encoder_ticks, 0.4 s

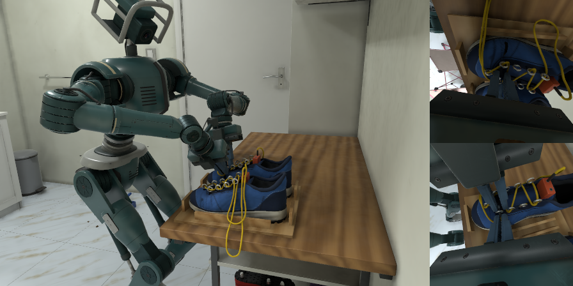R joints 89 63 -105 115 -75 37 -55, 436 -141 86, 19 64 -74, 97 1 25, 4. L joints 70 8 -77 98 58 -82 -7, 437 -104 89, 26 -30 -92, 96 1 26, 10. Torso joints 312. Base. Camera 802 -1015 435, -39 88 -27, 92 40 -3
3060,2762,848,3360,1189,2474,1418,4,2845,2137,1167,3159,2706,1109,1973,10,312,0,0,2048

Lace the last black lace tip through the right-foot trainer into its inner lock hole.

3060,2758,848,3362,1185,2472,1425,0,2845,2137,1166,3160,2705,1109,1975,0,312,0,0,2048
